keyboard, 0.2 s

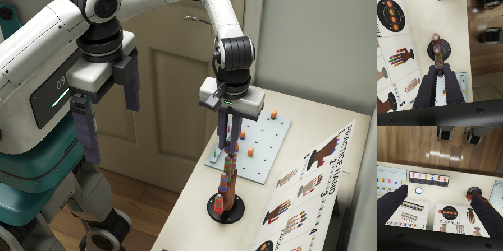R -134 617 616, 0 100 0, 40 0 92, 128. L 85 839 786, 0 100 1, -92 -1 39, 15. Base. Camera 1094, 0 70 71, 100 1 0

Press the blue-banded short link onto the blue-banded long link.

L> a4 f2 s20 x15
